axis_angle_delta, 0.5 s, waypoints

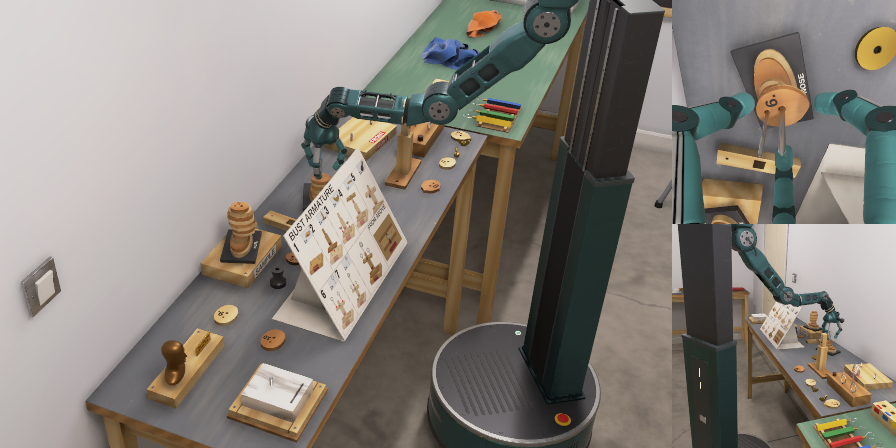R 577 -243 108, 0 0 -100, -59 81 0, 60, tips 0 -38 152, 33 19 152, -33 19 152. Base. Camera 921 1809 1409, -15 -80 -58, -98 18 0

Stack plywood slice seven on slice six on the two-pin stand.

position: -2.9 -1.7 7.5; rotation: -0.44 -0.79 -0.42 9.8; gripper: 7.4; thumb: 0.0 -0.7 0.0; index: 0.6 0.3 0.0; middle: -0.6 0.3 0.0
base: 0.0 0.0 0.0
